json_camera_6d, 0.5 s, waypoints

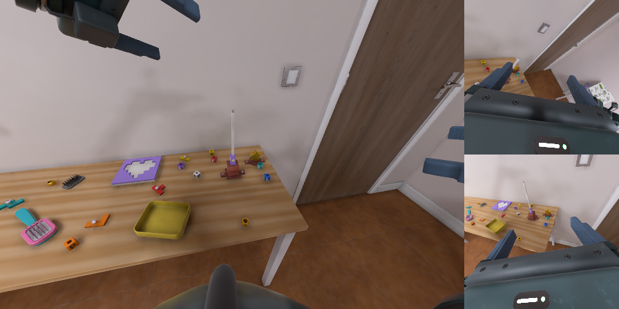R 321 -9 227, -49 -19 85, 82 -43 38, 110. L -103 -195 250, 63 -14 77, 77 -6 -64, 110. Base. Head -3 37. Camera 498, 0 -80 -60
{"right": {"position": [0.321, -0.009, 0.227], "rotation": [-0.292, -0.882, -0.370, 0.821, -0.430, 0.376], "gripper": 0.110}, "left": {"position": [-0.103, -0.195, 0.250], "rotation": [-0.139, -0.988, -0.072, 0.766, -0.061, -0.640], "gripper": 0.110}, "base": [0.000, 0.000, 0.000], "head": [-0.047, 0.646]}

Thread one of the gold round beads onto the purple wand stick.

{"right": {"position": [0.320, -0.009, 0.226], "rotation": [-0.293, -0.882, -0.370, 0.821, -0.430, 0.376], "gripper": 0.110}, "left": {"position": [-0.104, -0.195, 0.250], "rotation": [-0.139, -0.988, -0.072, 0.766, -0.061, -0.640], "gripper": 0.110}, "base": [0.028, -0.061, -0.006], "head": [-0.047, 0.646]}
